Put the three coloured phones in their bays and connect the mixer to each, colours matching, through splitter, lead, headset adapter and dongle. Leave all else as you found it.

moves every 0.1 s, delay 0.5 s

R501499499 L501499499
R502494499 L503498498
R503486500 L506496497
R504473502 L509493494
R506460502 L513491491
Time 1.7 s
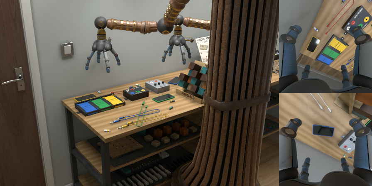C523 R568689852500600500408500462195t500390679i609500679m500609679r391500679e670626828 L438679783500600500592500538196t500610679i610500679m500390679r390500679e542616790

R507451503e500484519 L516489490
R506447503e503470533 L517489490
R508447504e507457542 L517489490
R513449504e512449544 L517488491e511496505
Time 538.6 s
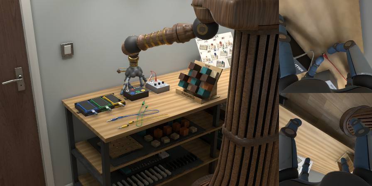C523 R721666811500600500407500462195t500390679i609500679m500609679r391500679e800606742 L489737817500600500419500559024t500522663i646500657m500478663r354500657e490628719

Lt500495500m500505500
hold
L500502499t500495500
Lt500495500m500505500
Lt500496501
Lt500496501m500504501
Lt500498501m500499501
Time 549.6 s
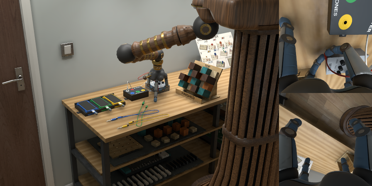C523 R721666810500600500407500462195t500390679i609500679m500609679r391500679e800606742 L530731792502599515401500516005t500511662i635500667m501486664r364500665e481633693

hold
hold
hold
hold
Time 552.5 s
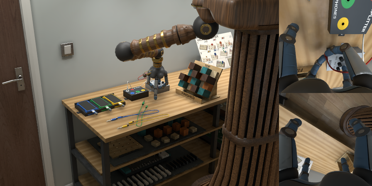C523 R721666810500600500407500462195t500390679i609500679m500609679r391500679e800606742 L530726790502599515401500516003t500510662i617500677m496488663r385500677e479630691

L496470497
L489465498m504523480
L484464499
L475468500501501501500e492477492
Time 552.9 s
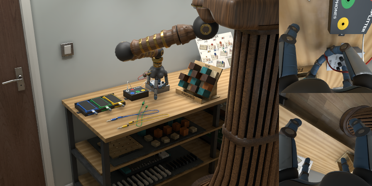C523 R721666810500600500407500462195t500390679i609500679m500609679r391500679e800606742 L530725790502599515401500516003t500510662i615500677m497488663r385500677e479629691

L466476501501503503500e493478492
L459486499502504505500e494483488
L456494497503505507500e495488484
L457501495504505509500e496492483
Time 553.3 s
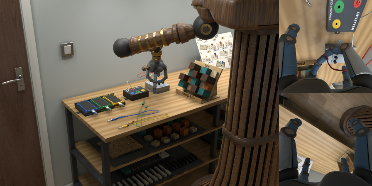C523 R721666810500600500407500462195t500390679i609500679m500609679r391500679e800606742 L527712789502599515401500516003t500510662i615500677m497488663r385500677e477623689

L461507495504504510500
L467513494504502511500
L473516494504501512500
L480518495503500512500m505523479
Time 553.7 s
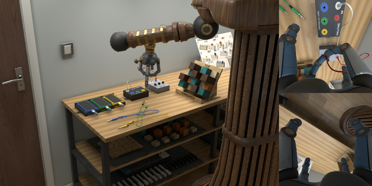C523 R721666810500600500407500462195t500390679i609500679m500609679r391500679e800606742 L513702790498599517402495520003t500510662i615500677m497488663r385500677e473614684

L485517496502500510500t500486488m503523481
L490516497502500506500
L494514498t500487489m502521483r500500501
L496513499t500490492i498500501m502515488r502500501
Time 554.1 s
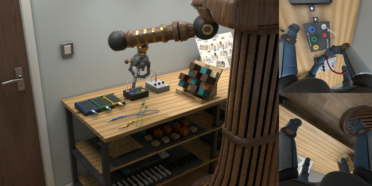C523 R721666810500600500407500462195t500390679i609500679m500609679r391500679e800606742 L495704789486596523405480525003t500510662i615500677m497488663r385500677e472612677

L498512499t500493495m502511492
L498511499i499500500r501500501
L498510499r499500500
L499508499t500492493i501500499m501514490
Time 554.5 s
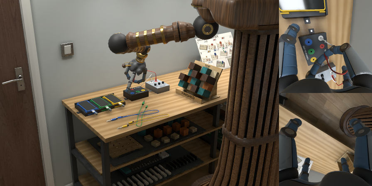C523 R721666810500600500407500462195t500390679i609500679m500609679r391500679e800605742 L487712787473593526409466525003t500510662i615500677m498488663r385500677e472615675

L500505499t500490492i502500499m501516488r499500499
L500503498t500489491m501518486
Lt500487490m501520484
Lt500486488m501522482
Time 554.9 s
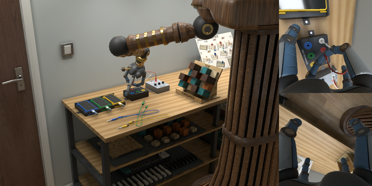C523 R721666810500600500407500462195t500390679i609500679m500609679r391500679e800605742 L486718788472592527409466525004t500511663i614500678m499487663r386500678e473618675

Lt500485488m501523481
hold
hold
hold
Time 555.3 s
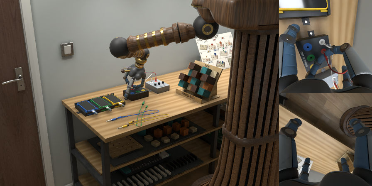C523 R721666810500600500407500462195t500390679i609500679m500609679r391500679e800605742 L485720788472592527409466525004t500511663i615500677m499487663r385500677e474620675

L500502500501500501500
L500504501502500502500
L500504501502500501500
L500503499
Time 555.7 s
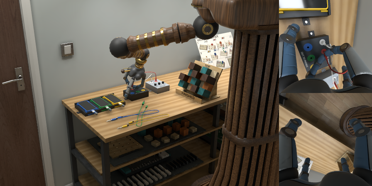C523 R721666810500600500407500462195t500390679i609500679m500609679r391500679e800605742 L485720788472592527409466525003t500510663i615500677m498487663r385500677e474620675

L499502499
L500502499
L500501499
hold
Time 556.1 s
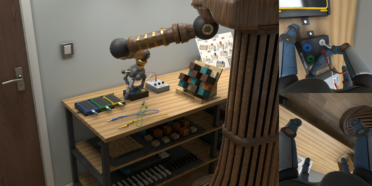C523 R721666810500600500407500462195t500390679i609500679m500609679r391500679e800605742 L485722788471592528410464524003t500510663i615500677m498487663r385500677e474621675

hold
hold
hold
L501501498
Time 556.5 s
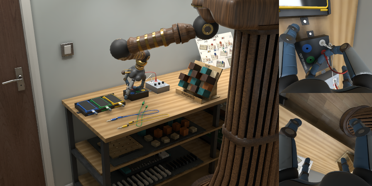C523 R721666810500600500407500462195t500390679i609500679m500609679r391500679e800605742 L485722788471591528410464524003t500510663i615500677m498487663r385500677e474622675

L503501498
L504501498
L503501498500500499500
L502502498499500496500
L501502499498500493500
L500502499498500491500e499496502
L499502499498500490500
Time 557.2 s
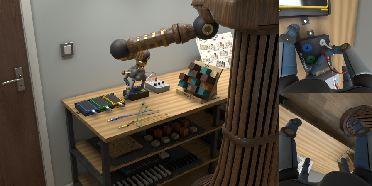C523 R721666810500600500407500462195t500390679i609500679m500609679r391500679e800605742 L486722788471591529410464524003t500510663i615500677m498488663r385500677e474622675

L499503499498500490500
L498503500498500490500
L498503500498500490500
L498503500498500491500
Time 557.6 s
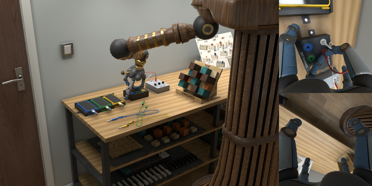C523 R721666810500600500407500462195t500390679i609500679m500609679r391500679e800605742 L486723788477594527408470525003t500510663i615500677m498488663r385500677e474622675

L498503500499500494500
hold
L499503499
hold
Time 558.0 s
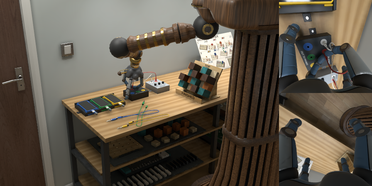C523 R721666810500600500407500462195t500390679i609500679m500609679r391500679e800606742 L486723788490597523405484525003t500510662i615500677m498488663r385500677e473620675

hold
hold
hold
L499500499
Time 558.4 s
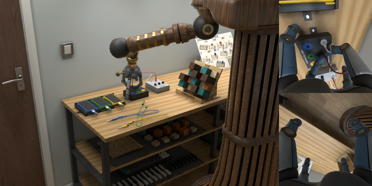C523 R721666810500600500407500462195t500390679i609500679m500609679r391500679e800606742 L486723788497598522404492526003t500510662i615500677m498487663r385500677e474620675

L499497499500500501500
L500497499503500505500
L501497498507501509500
L502497498507501511500e499498494
L503496499505500512500
L502498499503500511500
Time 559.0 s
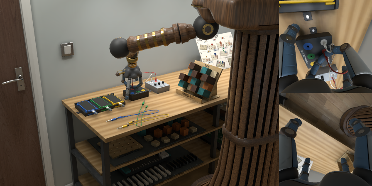C523 R721666810500600500407500462195t500390679i609500679m500609679r391500679e800606742 L486723788497598522404492526003t500510662i615500677m498488663r385500677e474620675

L501499500502500509500
L501499500501500505500
L501499499
hold
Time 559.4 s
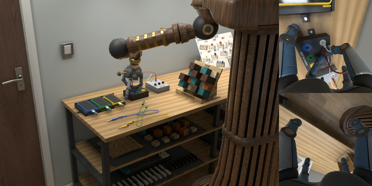C523 R721666810500600500407500462195t500390679i609500679m500609679r391500679e800606742 L485722788486595529406479525003t500510663i615500677m498488663r385500677e473620672

hold
hold
hold
hold
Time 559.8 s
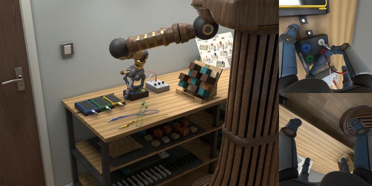C523 R721666811500600500407500462195t500390679i609500679m500609679r391500679e800606742 L485721789474591532409466525003t500510663i615500677m498488663r385500677e473620673

L501501499499499502500
L501502499499499503500
L501503500499499502500
L500503499
L500502499
L500502499
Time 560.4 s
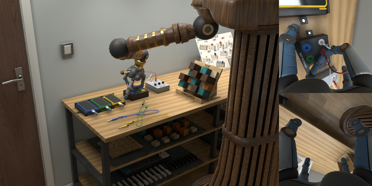C523 R721666810500600500407500462195t500390679i609500679m500609679r391500679e800606742 L485721788474591532409466524003t500510663i615500677m498488663r385500677e473620672

hold
hold
hold
hold
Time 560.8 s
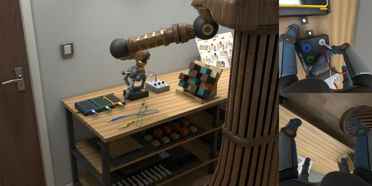C523 R721666810500600500407500462195t500390679i609500679m500609679r391500679e800606742 L486722789471591530410464524003t500510663i615500677m498488663r385500677e474621675

hold
L501501498
L502501498
L503501498
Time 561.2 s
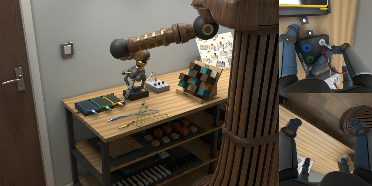C523 R721666810500600500407500462195t500390679i609500679m500609679r391500679e800606742 L486723789471591530410464524003t500510663i615500677m498488663r385500677e474621675

L503501498
L502501498500500498500
L501501498499501496500
L501501499499501495500
L501501499499500495500
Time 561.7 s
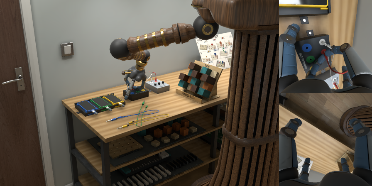C523 R721666810500600500407500462195t500390679i609500679m500609679r391500679e800606742 L486723788471591530410464524003t500510663i615500677m498488663r385500677e474622675

hold
hold
hold
hold
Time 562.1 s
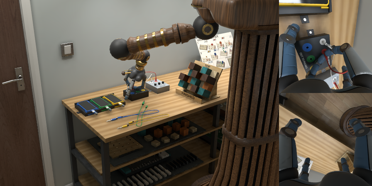C523 R721666810500600500407500462195t500390679i609500679m500609679r391500679e800606742 L486723788474592530409466524003t500511663i615500677m498488663r385500677e474621675

hold
L501501498499500496500
L500501498498500492500
L499502499497500490500
L499502499498500490500
L499502499498500490500
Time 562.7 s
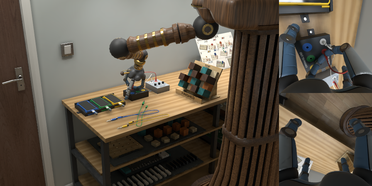C523 R721666810500600500407500462195t500390679i609500679m500609679r391500679e800606742 L486723788477593529408470525003t500511663i615500677m498488663r385500677e474621674

L499502499498500491500
L499502499499500494500
L499502499499500497500
L499501499
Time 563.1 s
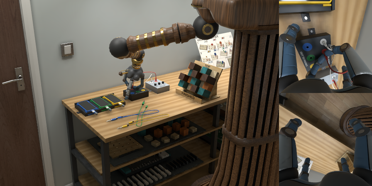C523 R721666810500600500407500462195t500390679i609500679m500609679r391500679e800606742 L486723788486596526406479525003t500511663i615500677m498488663r385500677e473620674

hold
hold
hold
hold
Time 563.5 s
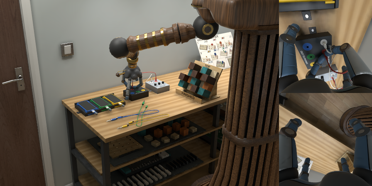C523 R721666810500600500407500462195t500390679i609500679m500609679r391500679e800606742 L486723788498597524404491526003t500510663i615500677m498488663r385500677e473620674

L499503499t500479480i502500499m502531469r498500500
L500505499t500476476i501500499m502535462r499500500
L500506499i501500500m502536461
L500508499t500475476
L500510499i499500501r501500500
L500511499
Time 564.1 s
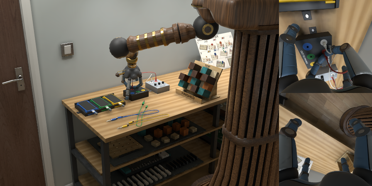C523 R721666810500600500407500462195t500390679i609500679m500609679r391500679e800606742 L486723788499597523404492526003t500510663i615500677m498488663r385500677e473620675

hold
L500509499
hold
hold
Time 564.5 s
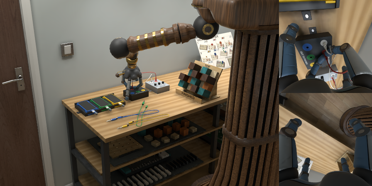C523 R721666810500600500407500462195t500390679i609500679m500609679r391500679e800606742 L486724788498597523404492526003t500510662i617500677m497487662r384500677e474620675

hold
L500503499t500478479i503500498m503533466r497500499
L500500499t500491489i514500492m503519482r487500493
L500499499t500506498i524500485m503499496r475500485
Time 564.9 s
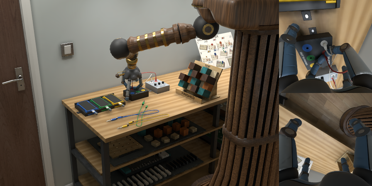C523 R721666810500600500407500462195t500390679i609500679m500609679r391500679e800606743 L486725788498597523404492526003t500510662i616500677m497487662r385500677e474621675

Lt500511501i521500487m503491501
Lt500512502i515500490m503488502r485500489
Li509500493m501489503r490500492
Lt500502501i506500495m500496501r494500495
hold
Lm500502500
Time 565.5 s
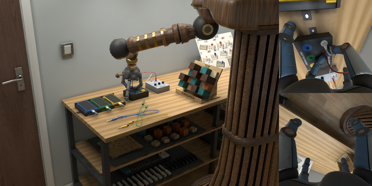C523 R721666811500600500407500462195t500390679i609500679m500609679r391500679e800606743 L486725788499597523404493526005t500512661i628500671m498488661r373500671e474621675

hold
hold
hold
L500495499
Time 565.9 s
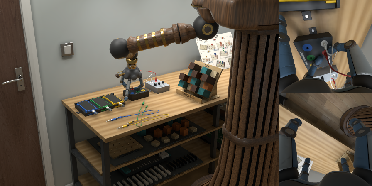C523 R721666810500600500407500462195t500390679i609500679m500609679r391500679e800606742 L486725788498597523404492526027t500523663i644500659m500477663r355500658e474621675

L500491499
L500485499e498491502
L500480499e497487501
L500475499499500499500e497485503
L501472498498500499500e496481503
L501467498495500499500e497479510
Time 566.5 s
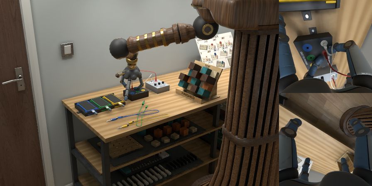C523 R721666810500600500407500462195t500390679i609500679m500609679r391500679e800606742 L486724788498597523404492526024t500522663i646500658m500478663r354500658e474620674

L502464497492500498500e497476512
L504464493492500498500e498476512
L507467487493500498500e498478505
L508472481496500498500e498481495
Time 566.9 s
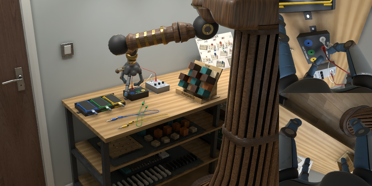C523 R721666810500600500407500462195t500390679i609500679m500609679r391500679e800605742 L485716788499597522404493526024t500522663i646500658m500478663r354500658e472615674

L509479477498500499500
L507484480
L505491487499500499500
L502496494
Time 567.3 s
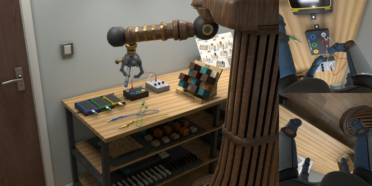C523 R721666810500600500407500462195t500390679i609500679m500609679r391500679e800606742 L486701786500599513403497526024t500522663i646500658m500478663r354500658e471604677

L501499498
hold
hold
hold
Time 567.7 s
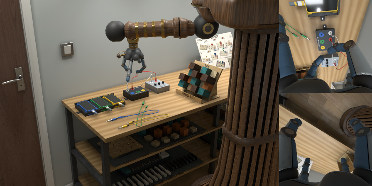C523 R721666810500600500407500462195t500390679i609500679m500609679r391500679e800605742 L490691778501600510403499526024t500522663i646500658m500478663r354500658e470597671

hold
hold
hold
hold
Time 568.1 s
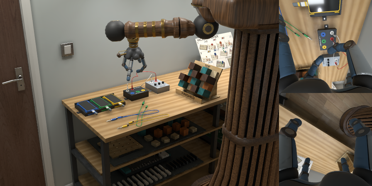C523 R721666811500600500407500462195t500390679i609500679m500609679r391500679e800605742 L491690777502600509403500526024t500522663i646500658m500478663r354500658e470597670

hold
hold
L501500497500495500500t500499499m500501499
L502500496499489500500t500495497i497500503m500507496r503500503
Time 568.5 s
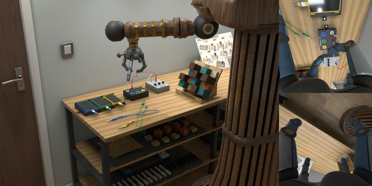C523 R721666810500600500407500462195t500390679i609500679m500609679r391500679e800605742 L491690776502600509403500526024t500522663i646500658m500478663r354500658e470597670

L503501494498481500500t500498498i499500500m500503498r500500501e500499504
L505502492498474499500t500495497i496500503m500508495r505500504e500500502
L505502490497470499500t500501502i501500499m500497503r499500499e500502501
L505502489497469499500i505500496r498500498e500502500
L506503490497468499500i508500492r497500497
L505503490497468499500i504500496r495500496
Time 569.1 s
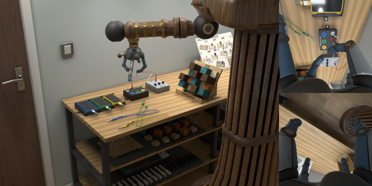C523 R721666810500600500407500462195t500390679i609500679m500609679r391500679e800605742 L491690776502600508402500518021t500521662i646500658m500480662r355500658e470597670

L505503490497468499500
L505504489498468500500r497500497e500505498
L506506489499468500500r496500496e500505496
L506507489499468499500r496500496
